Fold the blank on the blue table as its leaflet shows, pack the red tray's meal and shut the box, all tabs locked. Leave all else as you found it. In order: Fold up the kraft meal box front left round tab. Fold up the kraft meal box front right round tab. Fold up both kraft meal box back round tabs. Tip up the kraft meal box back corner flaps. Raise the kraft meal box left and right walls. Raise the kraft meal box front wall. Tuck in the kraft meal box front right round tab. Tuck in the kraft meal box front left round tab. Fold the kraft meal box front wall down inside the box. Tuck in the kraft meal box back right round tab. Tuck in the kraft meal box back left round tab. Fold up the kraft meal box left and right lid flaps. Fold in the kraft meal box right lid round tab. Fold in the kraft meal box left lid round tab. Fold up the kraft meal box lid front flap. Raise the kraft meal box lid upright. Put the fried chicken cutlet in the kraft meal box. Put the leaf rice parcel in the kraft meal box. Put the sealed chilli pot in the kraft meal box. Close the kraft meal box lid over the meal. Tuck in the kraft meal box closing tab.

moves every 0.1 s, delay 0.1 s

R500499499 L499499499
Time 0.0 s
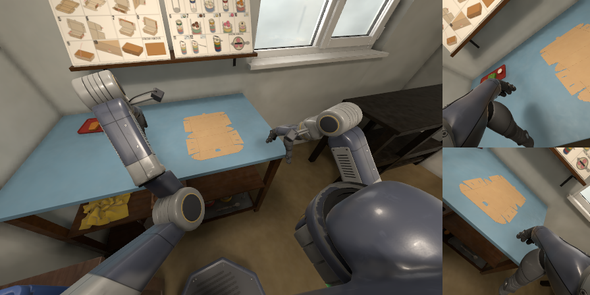C546 R557605352500600500461500592096t515488623i521606624m504606625r487607622l472604602e605606285 L434588354500600500539500408096t515512623i521394624m504394625r487393622l472396602e478590288 E477545

R500496499 L500497499
R499489498e500490501 L500490498e500491500
R499482498e499482500 L500482498e500482500
R499478499e499479500 L499478498e500479500
R500481499e499481499 L499481498e500481499
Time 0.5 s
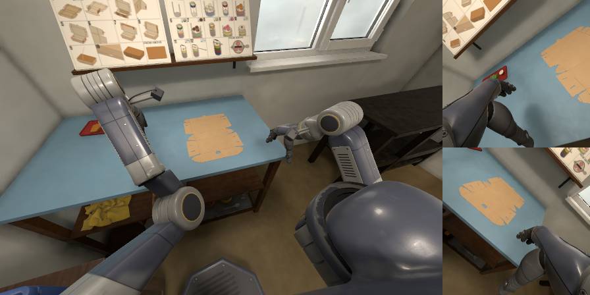C546 R557604352500600500461500592096t515488623i521606624m504606625r487607622l472604602e605607285 L434587354500600500539500408096t515512623i521394624m504394625r487393622l472396602e478591288 E477545

R500487499e499487499 L499487499e500487500
hold
L500500499
hold
hold
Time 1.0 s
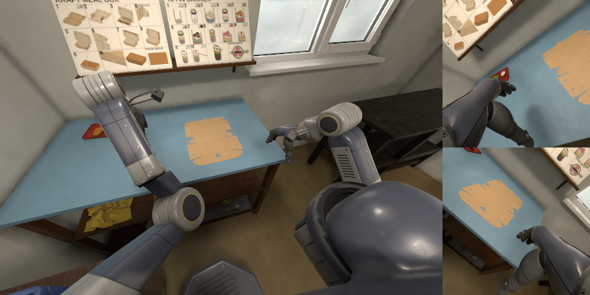C546 R557605352500600500461500592096t515488623i521606624m504606625r487607622l472604602e605606285 L434588354500600500539500408096t515512623i521394624m504394625r487393622l472396602e478590288 E477545

hold
B505498498
B514494495
B526490490
B536486486
B544483483
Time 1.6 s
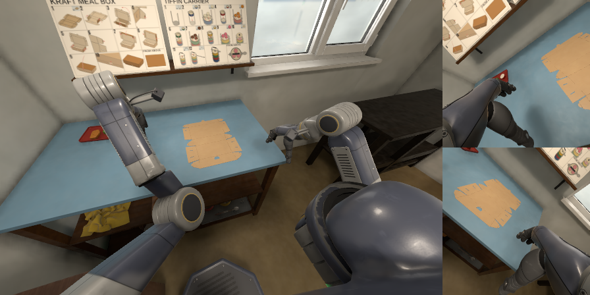C545 R557605353500600500461500592096t515488623i521606624m504606625r487607622l472604602e605606287 L434587355500600500539500408096t515512623i521394624m504394625r487393622l472396602e478590290 E477545

B549480482
B551479481
B550480481
B546481482
B540483484
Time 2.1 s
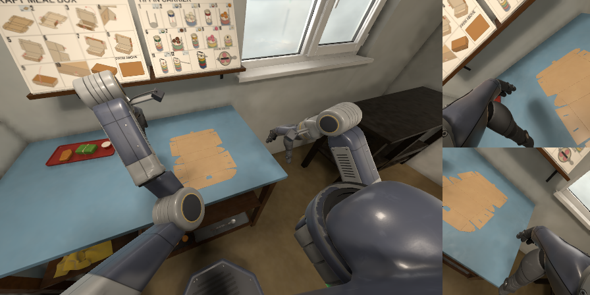C546 R557605352500600499461500592096t515488623i521606624m504606625r487607622l472604602e605606285 L434588354500600500539500408096t515512623i521394624m504394625r487393622l472396602e478590288 E477545

B532487487
B522492491
B511496496
hold
hold
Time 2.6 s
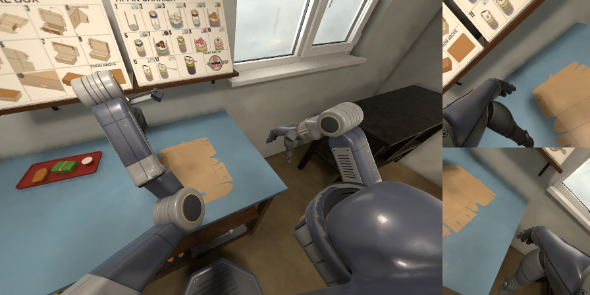C546 R557605351500600499461501592096t515488623i521606624m504606625r487607622l472604602e605606283 L434588353500600499539500408096t515512623i521394624m504394625r487393622l472396602e478590287 E477545

hold
hold
hold
hold
hold
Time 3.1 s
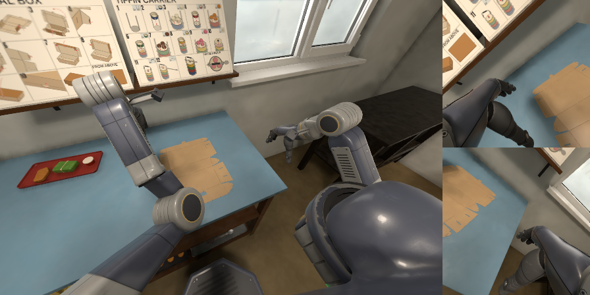C546 R557605352500600500461500592096t515488623i521606624m504606625r487607622l472604602e605606285 L434588354500600500539500408096t515512623i521394624m504394625r487393622l472396602e478590288 E477545

hold
hold
hold
E513501
E539504
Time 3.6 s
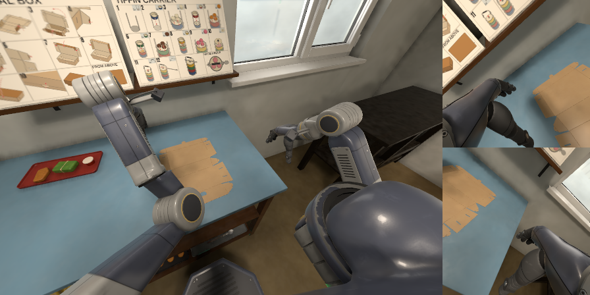C546 R557605352500600500461500592096t515488623i521606624m504606625r487607622l472604602e605606285 L435588355500600500539500408096t515512623i521394624m504394625r487393622l472396602e478590288 E477545

E570507
E589509
E589509
E566506
hold
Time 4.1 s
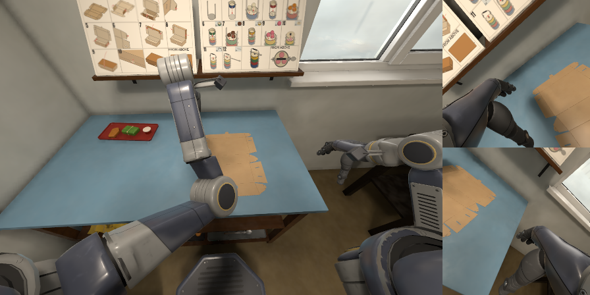C548 R598604323500600500498500600096t515488623i521606624m504606625r487607622l472604602e617605243 L485587372500600500502500400096t515512623i521394624m504394625r487393622l472396602e500589294 E499548

hold
hold
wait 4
Lm500502500
Li498500500m500519499r500511501l500502501
Li496500500m500544485r500542494l502524507
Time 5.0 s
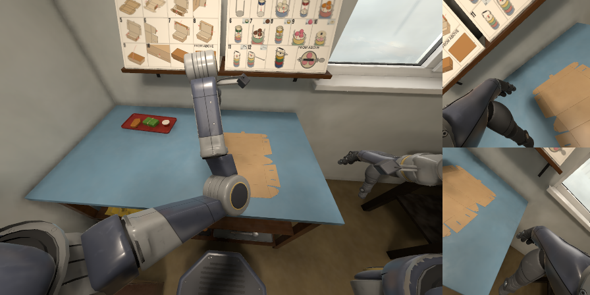C548 R605604315500600500507500600096t515488623i521606624m504606625r487607622l472604602e617605233 L497587373500600500493500400096t515512623i521394624m504394625r487393622l472396602e505589294 E504548

Li495500500m501556462r502564467l506554496
Lm502542456r503552448l507562468
Li498500500m502519468r502524453l504539454
Ll502512462
Lm501501494r500500493
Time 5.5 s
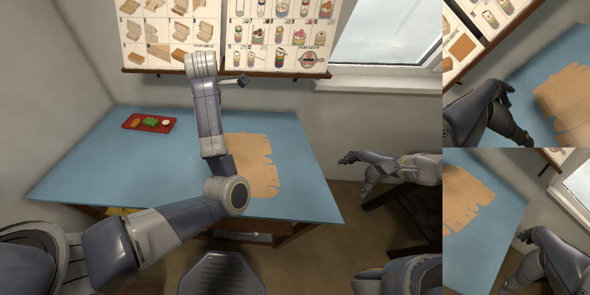C548 R605604315500600500507500600096t515488623i521606624m504606625r487607622l472604602e617605233 L497587373500600500493500400071t515512623i516396624m506456582r490460575l478462577e505589294 E504548

Lm500500495r500500498
Rm500498500 Lr500500498l500500498
Ri498500500m500481499r500489501l500498501
Ri496500500m500456485r500458494l502476507
Ri495500500m502444462r502436467l506446496
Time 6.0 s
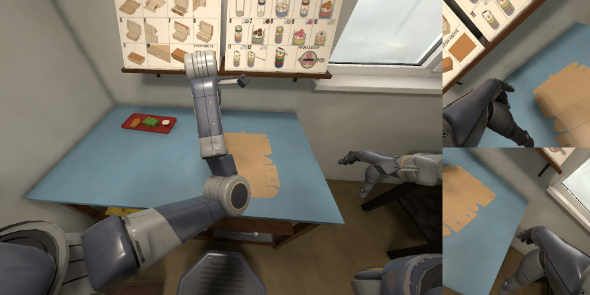C548 R605604315500600500507500600096t515488623i521606624m504601625r487605622l472604603e617605233 L497587373500600500493500400072t515512623i516395624m506456574r490460566l478461560e505589294 E504548

Rm502458456r503448447l507438468
Ri498500500m502481468r502475456l504461454
Rl502488462
Rm500499493
Rt500501500i500499500m500500495r500501495l501501494 Lt500499500i500501500
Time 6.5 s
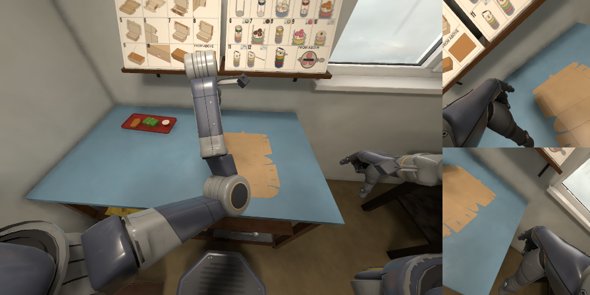C548 R605604315500600500507500600072t515488623i516605624m506544579r490539571l478538565e617605233 L497587373500600500493500400072t515512623i516395624m506456574r490460566l478461560e505589294 E504548

R495501502500495500500t500509501i499491501l500500498 L500502498500505500500t500491501i500509501
R489503505501488501500t500513501i500489501 L502507497501512499500t500489501i500511501
R483506509502484501500t500514499i500485496 L502512495501516498500t500486500i499515497
R479509513502483501500t500512494i500486490 L503515494501517498500t500488495i500514490
R475511515501482501500t500513486i501485483 L504519493502517498500t500487487i501515483
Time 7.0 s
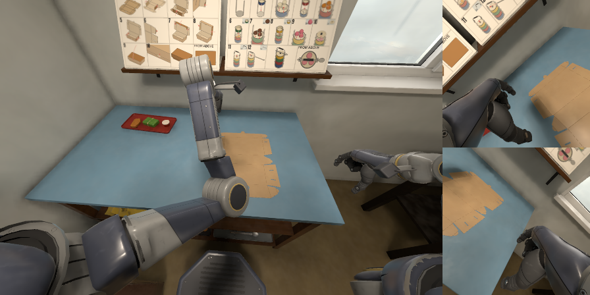C548 R601606318499600501492499600053t515500624i515592625m506544574r490540567l478539560e616607235 L498590372501600501478501402054t515501624i515407625m506456574r490460566l478461560e505591294 E504548

R473512517501482501500t501511485i501489487 L504521492502517499500t500488484i501511486
R472512517502483501500t501511488i501490492 L504522491501517499500t501490487i501510492
R472512517502483501500t500505494i500497498e498503515 L505523491501517498500i500503498
R472513516502482501500i500496500e499501516 L505522491501517498500i500504500
R472513516502483502500t500502499i500499500 L504522490501517498500t500495499i500502500
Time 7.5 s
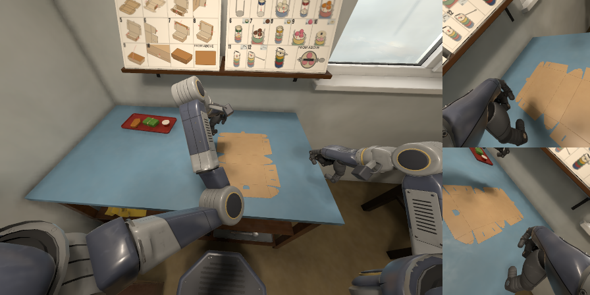C548 R586613327496600502459496591026t516518607i516573607m506544574r490540566l478539560e614609244 L501602368504600503447504415026t516483607i516426607m506456574r490460566l478461560e502600290 E504548

R472512517502483502500t500504499i500496499m500500499r500500499l501500499 L504522490501517498500t500497499i501503499l501500499e496510495
R472512517501483501500t501503500i500499500m501500500l501500500 L504522491501517499500t500497500i500501500l501500500
R473513516501483501500t500502500i500497499 L504523491501517499500t500499500i500503500l501500499
R473513516502483501500t501505499i501494498m500500497r500500497l500500498 L503523491501516498500t500495499i501506498m500500497r500500497l500500498
R473513516502483501500t500499500i500499500m499500500r500501500l500500501 L504523490501517498500t501500500i500501500m500500501r500499500l500499500
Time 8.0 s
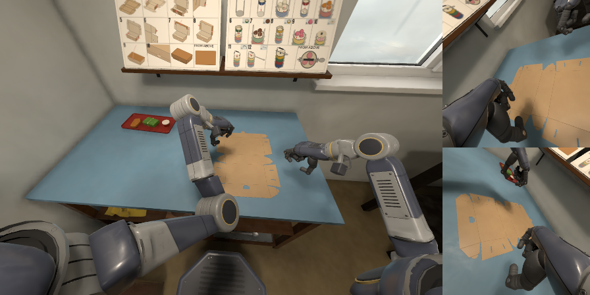C548 R571621337493600502431493572021t516521606i517571607m507544574r490540566l479539559e613610255 L504615363507600503423507437021t516479606i517429607m506456574r490460566l479461559e499606287 E504548

R473513515502483501500t500500501i499503501r500500501l500500501 L504522490501517499500t501500500i500497500m500500501r500500501l500500501
R473513515502483501500t500499501m500500502 L503522490501517499500i499496502
R473514515502482501500 L503523490501517498500
R474515515502482502500i500501500e492494526 L502523491501517498500e494505500
R475516514502483502500 L502522492501517498500
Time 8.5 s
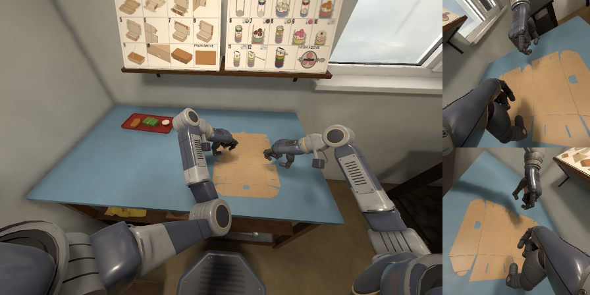C548 R556629346490599502411490544020t517523607i517571608m506544574r490540566l479539560e609609269 L507628358511599502407511466020t517478606i517429608m506456574r490460566l479461560e494612286 E504548

R478516512502483501500 L502522492501517499500
R481517510502483501500 L501521493501517499500
R486517506501485501500 L500517495501515498500
R492517501501487501500 L500514497501513499500
R497513499501491501500 L500509497500509499500
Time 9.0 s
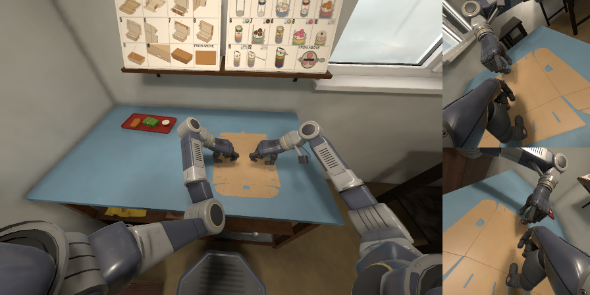C548 R546639352487599501402487513020t517523607i517572608m506544574r490540566l479539560e603607281 L508640354514599500401514497020t517478606i517429608m506456574r490460566l479461560e490615287 E504548

R499509499501496500500 L499506498
R500504499 L499503499
hold
L499499499501500500500
hold
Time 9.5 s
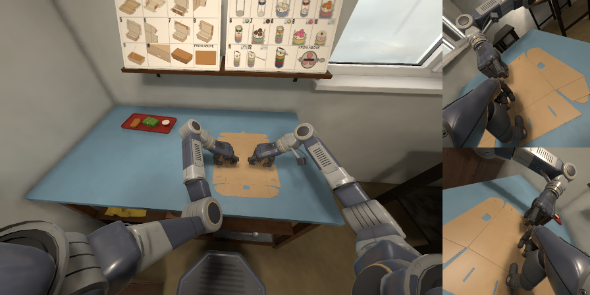C548 R545643352486599501401486505020t517523607i517572608m506544574r490540566l479539560e601608282 L509643354514599499401514505020t517478606i517429608m506456574r490460566l479461560e489615288 E504548

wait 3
R499499498 L499499499
hold
hold
Rt500501500i500499500 Li500501499
R499501498t501505500i501495500 L499501498t500495500i501505499
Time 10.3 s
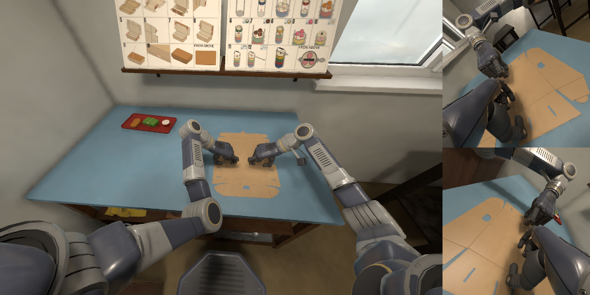C548 R545643352486599501401486505020t517523607i517572608m506544574r490540566l479539560e601608282 L508643354514599499401514505020t517478606i517429608m506456574r490460566l479461560e489615288 E504548

R499504498 L500504498i501505500
R500507498i500495500 L500508498i501505500
R500509498i500497500 L500509498
R499507499500501500500t500501500 L499507499t500499500i500502500
R498504499t500502500 L498504499t500502500i499500500
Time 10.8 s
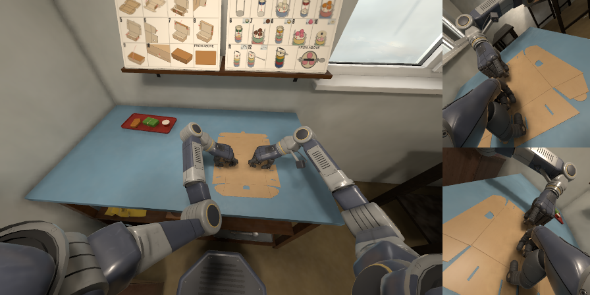C548 R545646351486599501401486505012t518528606i517566608m506544574r490540566l479539560e600609281 L509646353514599499401514505012t517473606i518435608m506456574r490460566l479461560e488616287 E504548

R493503499t499500499i500497499r500500499l500500499 L493503499500501500500t500499500i500503499m500500499r500500499l500500499
R485502499t500503499i501494498m500500497r500500497l500500498e497500504 L486502499t501496499i501507497m500500497r500500497l501500497
R475502498t500506498i501492497l501500497e495500506 L476502499t501494499i502509497
R467502498t501505499i501495498m500500497r500500497 L468502499i501506498m500500497r500500497
R463501497500501500500t501499502i499504502m500500502r500500502l500500502 L463501499499501500500t500503502i499495502m500500502r500500502l500500502e489500509
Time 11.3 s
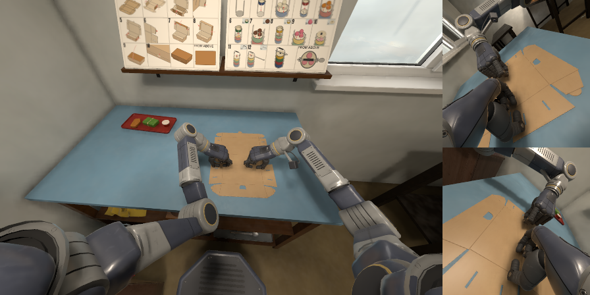C548 R538647351486599501401486506006t517531604i519559605m506544571r490540564l479539558e599609282 L501647353514599500401514506003t518467604i519442605m506457572r490460563l479461557e486617288 E504548

R461501497r500500502l500500502 L462501498t500506503r500500502l500500502e488499510
R466501497t500496503 L466501499t500507504e486502508
R473501497m500500501r500500501 L472501499t500506503r500500501l500500501e476509505
R481501498m500500501 L480502499t500506503m500500501e473512501
R487501499t501498502 L487502499e478510499
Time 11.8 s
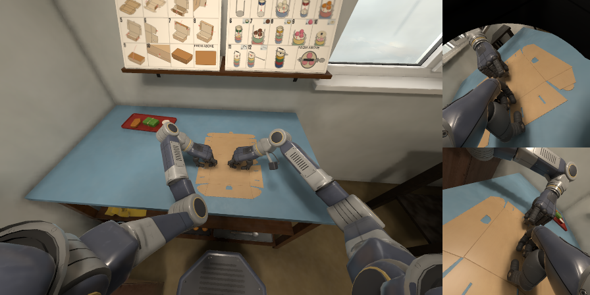C548 R521647351487599501401487507010t517530606i518564608m506543574r490540566l479539559e593610287 L485647353514599499401514507008t517469606i518436607m506457574r490460565l479461559e478619292 E504548

R493499499 L493500499500500500500e484507499
R498496498 L496496498e485506499
R503492493 L496492495500501500500t500504502e475509497
R507489486500498499500t500501500 L496489489500502501500t500501500e466512494
R512491477500497498500t500501499 L494492479500503501500t500497498e463514488
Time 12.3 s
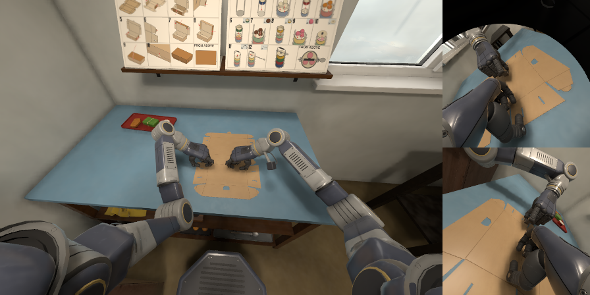C548 R520644348487599501401487506011t518528608i518564608m506543574r490540566l479539559e593610287 L482644352513599499401513508013t517474608i518436607m506457574r490460566l479461560e466624290 E504548

R517495471500497499500 L491496471500503501500e463514482
R521498466500497499500 L490498467500503501500e465513477
R522500464500497498500 L490500465500503501500e468511476
R521501466499496498500 L490501467500504501500t500499500e473509477
R518502470499496498500 L491502471500504501500e478506480
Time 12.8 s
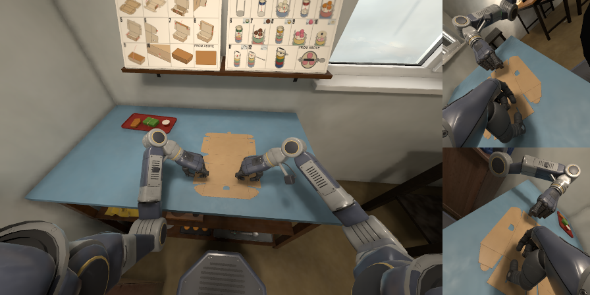C548 R531643332490599501401490500010t518529607i518564608m506543574r490540566l479539559e601614274 L477643336510600499401510514010t517471606i518436607m506457574r490460566l479461560e447631280 E504548

R514503476499497498500 L494503477499503501500e484503484
R511504482499497498500 L495505483499503501500e489502488
R506505489499496499500 L497505490500503501500e493501494
R502505495500497499500 L499505496500503502500
R500503498500498499500
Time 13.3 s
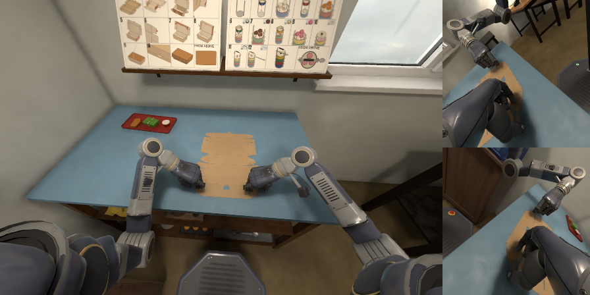C548 R537645322492600500401492494010t518529607i518564608m506543574r490540566l479539559e603617264 L474645326508600499402508520009t517470606i518436607m506457574r490460566l479461560e439634271 E504548

hold
hold
hold
Le491498501
Le483496501
L499500500e479495501
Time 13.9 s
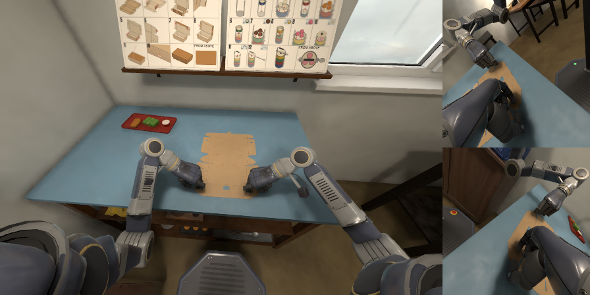C548 R537645322493600499401493493010t518529607i518564608m506543574r490540566l479539559e603617264 L474645326507600498402507521009t517470606i518436607m506457574r490460566l479461560e437633271 E504548

Le478494501
Le477492501
Le475491501
Le474489502
Le473487503
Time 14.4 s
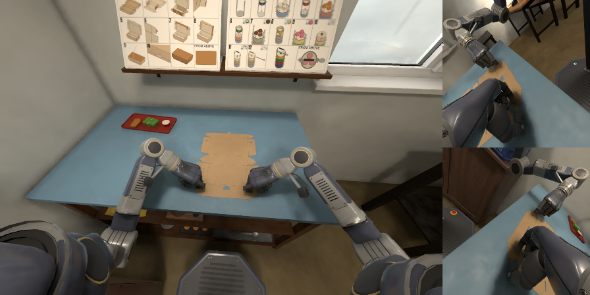C548 R537645322493600500401493493010t518529607i518564608m506543574r490540566l479539559e603617264 L474646326506600498402507521009t517470606i518436607m506457574r490460566l479461560e425630272 E504548

Le472484504
Le471482505
Le471479506
L500499499e472476507
Le473474508
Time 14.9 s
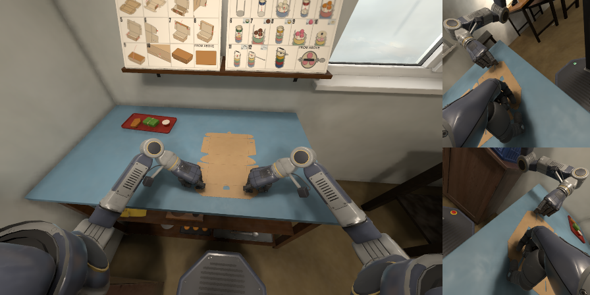C548 R537645322493600499401493493010t518529607i518564608m506543574r490540566l479539559e603617264 L474646326506600498402507521009t517470606i518436607m506457574r490460566l479461560e409620274 E504548

Le474472508
Le482478507
hold
L500500499
hold
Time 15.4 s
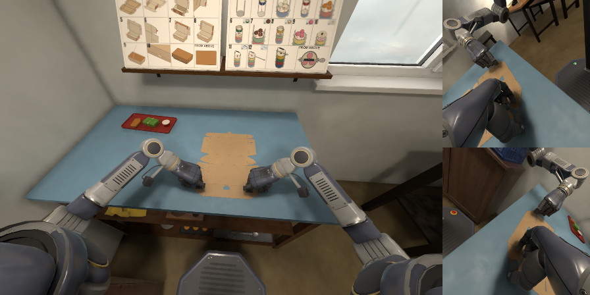C548 R537645322493600499401493493010t518529607i518564608m506543574r490540566l479539559e603617264 L474645326506600498402507520009t517470606i518436607m506457574r490460566l479461560e399609277 E504548

hold
R504500500 L504499499
R508500500500500499500 L508500499
R506504500 L507503499
R502507499 L503506499
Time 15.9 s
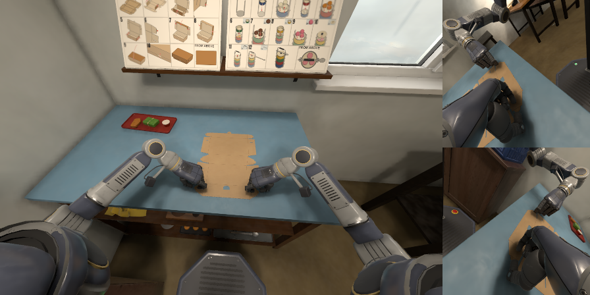C548 R539646322494600500400494493010t518529607i518564608m506543574r490540566l479539559e604617264 L476646326507600498402507521009t517470606i518436607m506457574r490460566l479461560e399609278 E504548

R499505499 L501505499
R497502499 L502502499
R496502499500500498500t500501500 L503501498501500502500
R496502499500500496500 L503501498501500503500
R497502499501500495500 L503502499501501504500
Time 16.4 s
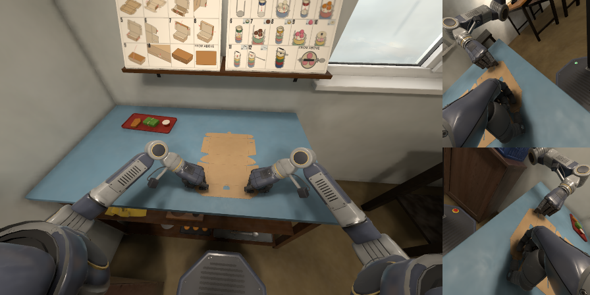C548 R538647322496600499400496493010t518529606i518564607m506543574r490540566l479539559e603617264 L477647326505600499402505520009t517471606i518436607m506457574r490460566l479461560e400610279 E504548

R497502499501500495500i500502501 L502501499501501506500i500499501
Rt499501500 L502501499502500507500t500500501
Rt499501500i499503502 L503501498502500508500e500490513
L503500498501500508500i499498502
Ri499504503 L503500498501500506500t500499499i499497503
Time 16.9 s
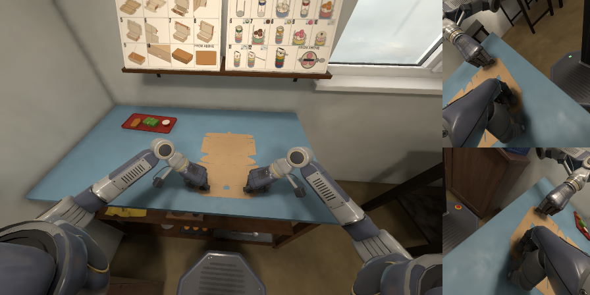C548 R538647322501600500400501493009t518529607i518563606m506543574r490540566l479539559e604616266 L478647326493600502402492521010t518472608i518438606m506457574r490460566l479461560e400606284 E504548

L503499498501500503500i499496503
L503499498t500498498i499495503
Ri499505503 L504499498i499495503
L505499498500500498500t500497497
Rt499501499 L506499497499500495500
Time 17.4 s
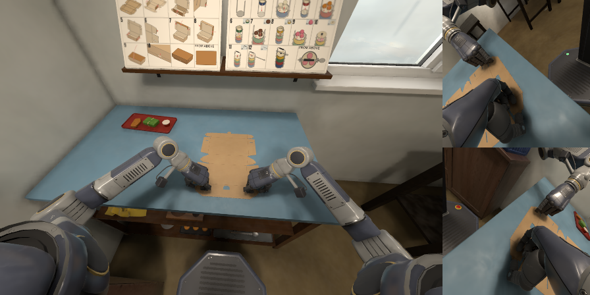C548 R538647322501600500400501493010t518529607i518563607m506543574r490540566l479539559e604616266 L478646326489599502403489520012t518473608i518435609m506457574r490460566l479461560e401604287 E504548

R498502499500500499500i499506503 L507501497498501492500t499496497i499498500
R497502499500500496500 L507504497498501491500i500501498
R497502499500500492500t499501499i498506504 L504504499498500492500i500502498
R497501499501500492500 L502503499498500494500t500501501i500502499
R496501499501500493500 L501502499499500496500t500502501
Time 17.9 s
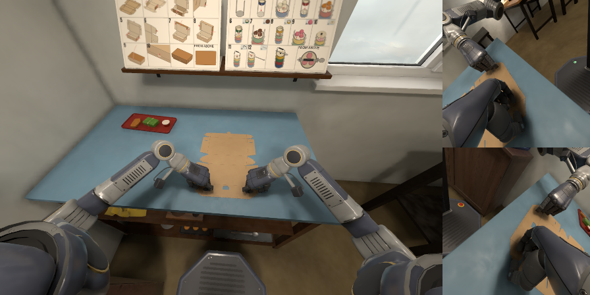C548 R538647322508600500401508493009t517529606i518564607m506543574r490540566l479539559e604615268 L482647325503600499402503521008t517469605i517435608m506457574r490460566l479461560e401609282 E504548

R496500499 L501502499t500499500i500503499m500500498r500499499l500500499
R496500499 Lm500500497r500500497l501500497
R496500499500500500500t500501500 Lm500500497
R496500499500500501500t501500500i499505502e501499501 Lt500502503i500499501m500500502r500500501l500500501
R496501499500500505500e500501497 Lm500500502r500500502l500500502
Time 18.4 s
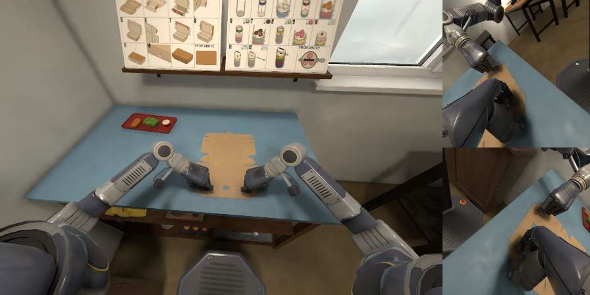C548 R536646322511599501401511494010t517530606i517566609m506543574r490540566l479539559e604613271 L482647325505600499402506521006t517469604i518437607m506457572r490460563l479461557e402610281 E504548

R497501499499500508500i499503501 Lt500503504m500500502
R496502499499500509500i499502500 Lr500500501
R495504499500500508500i500501500 Lt501503503
R496504499500500506500i500499500
R498503499 Lt501504503
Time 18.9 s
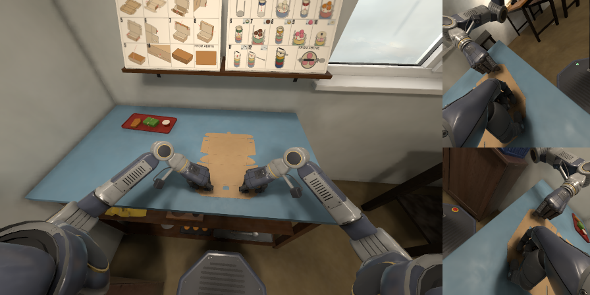C548 R534647322497600500400497494011t518530606i517567608m506543574r490540566l479539559e603616267 L482647325505600499402506521008t517470606i518436608m506457574r490460566l479461559e402610281 E504548

R499502499500500501500t500499500i500501500
R499502499t500502500i500497499m500500499r500500499l500500499
Rt500503499i501496498m500500497r500500497l500500497
Rl501500497 L499502499
R499497499m500500497r500500497 L499498499t500504504
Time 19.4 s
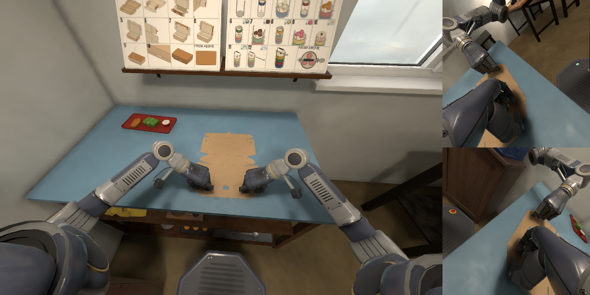C548 R533647322495600500400495494008t517531605i518563607m506543572r490540564l478539557e602617266 L482647325505600499402506521009t518470606i518436608m506457574r490460566l479461559e402610281 E504548

R500492499t500497502i499502501m500500502r500500502l500500502 L499494499500499500500
R502488500500502500500t500497502r500500502l500500502 L497490501501497500500
R504488503500504500500r500501503 L495488504501496500500t500499499
R507489511500505500500l500500502 L495489512500495500500t500497497
R508491521500505501500m500500501r500500501 L496491522500495499500e500491512
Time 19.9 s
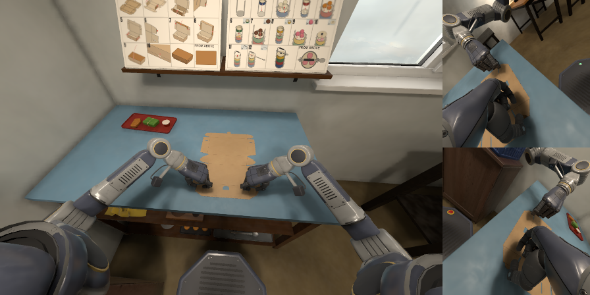C548 R535643323495600500400495497010t517529607i518564607m506543574r490540565l479539558e603616267 L481642327505600499402505517012t518473609i518436608m506457574r490460566l479461559e401609281 E504548

R509495532500505501500l500500501 L496494532500495499500e503489519
R509498539500505500500 L496497539500495500500e508489523
R509499541500505500500 L497500542500495500500e511490524
R509501541501505500500 L498502542500495500500e512490524
R507503538501506501500 L499503538500495499500e513492521
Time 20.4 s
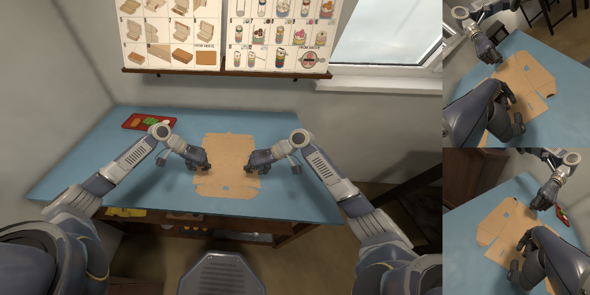C548 R540641343494600499400494507010t517529607i518565607m506543574r490540566l478539560e603610277 L479641347506600499400506507010t518471607i518436608m506457574r490460566l479461559e403603291 E504548

R506505533501506500500 L499504534501494499500e513494517
R505508525501505500500 L499508526501494500500e511497512
R503509518501505500500 L500510518501495500500e508499508
R501507511501505500500 L500507511501495500500e505501503
R500504506501505500500 L500504506501495500500
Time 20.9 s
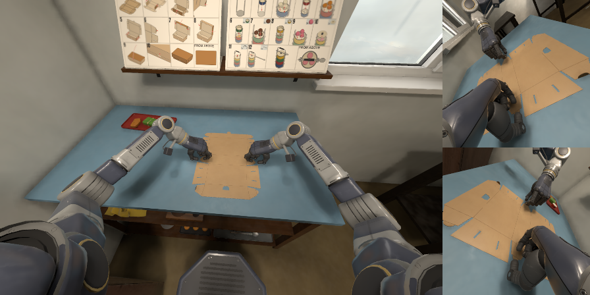C548 R542645358494600501402494517010t517529607i518565607m506543574r490540566l478539560e599606286 L479645362507600500400507497010t518471607i518436608m506457574r490460566l479461559e409601299 E504548

R500502502
R500501499500501500500
hold
hold
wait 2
L501500499
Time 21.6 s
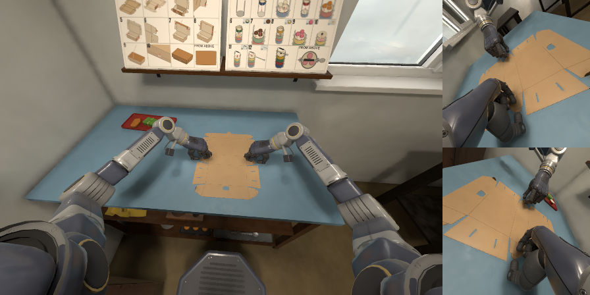C548 R542646359494600501402494521010t517529607i518565607m506543574r490540566l478539560e599607286 L479646363507600501400507493010t518471607i518436608m506457574r490460566l479461559e410601299 E504548

R500499499
hold
hold
R500496499500499500500 L500496498
R500493497500498500500 L500492496500501500500
R499492488500497500500 L499492489500504500500
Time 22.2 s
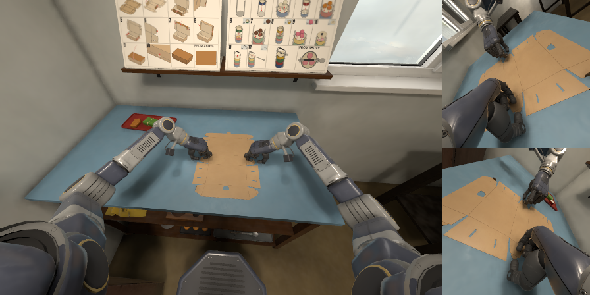C548 R542645359494600501402494520010t517529607i518565607m506543574r490540566l478539560e599606286 L479645363507600500400507493010t518471607i518436608m506457574r490460566l479461559e410601299 E504548

R498493479500495500500 L498493480500505500500
R497495470500494500500 L498495469500505500500
R497497462500494500500e509510479 L497497461500506500500e486507481
R497499457500494500500e509512474 L497499457500506500500e485508477
R496500455500494500500e506513472 L496500455499506500500e488510474
